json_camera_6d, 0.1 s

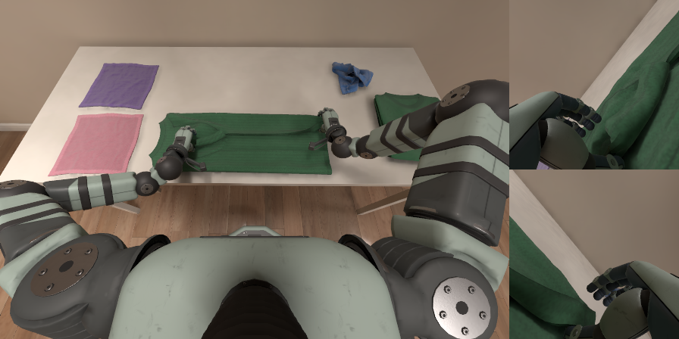R 265 -190 734, 0 -14 99, 0 -99 -14, 46, tips 13 10 105, 18 68 106, 4 68 106, -12 71 103. L -232 -108 694, -1 -4 100, -1 100 4, 46, tips 13 -10 105, 18 -68 106, 3 -69 106, -12 -70 103. Base. Head 0 66. Camera 1432, 0 -41 -91
{"right": {"position": [0.265, -0.190, 0.734], "rotation": [-1.000, 0.001, -0.004, 0.000, -0.991, -0.136], "gripper": 0.046, "thumb": [0.013, 0.010, 0.105], "index": [0.018, 0.068, 0.106], "middle": [0.004, 0.068, 0.106], "ring": [-0.012, 0.071, 0.103]}, "left": {"position": [-0.232, -0.108, 0.694], "rotation": [1.000, 0.008, 0.010, -0.008, 0.999, 0.042], "gripper": 0.046, "thumb": [0.013, -0.010, 0.105], "index": [0.018, -0.068, 0.106], "middle": [0.003, -0.069, 0.106], "ring": [-0.012, -0.070, 0.103]}, "base": [0.000, 0.000, 0.000], "head": [-0.001, 1.150]}

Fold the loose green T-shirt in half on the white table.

{"right": {"position": [0.264, -0.189, 0.732], "rotation": [-1.000, 0.000, -0.003, 0.000, -0.994, -0.112], "gripper": 0.057, "thumb": [0.013, 0.004, 0.105], "index": [0.018, 0.074, 0.105], "middle": [0.003, 0.073, 0.105], "ring": [-0.010, 0.074, 0.102]}, "left": {"position": [-0.233, -0.107, 0.693], "rotation": [1.000, 0.008, 0.009, -0.008, 0.999, 0.033], "gripper": 0.057, "thumb": [0.013, -0.005, 0.104], "index": [0.018, -0.074, 0.106], "middle": [0.003, -0.074, 0.105], "ring": [-0.010, -0.074, 0.102]}, "base": [0.000, 0.000, 0.000], "head": [-0.001, 1.150]}
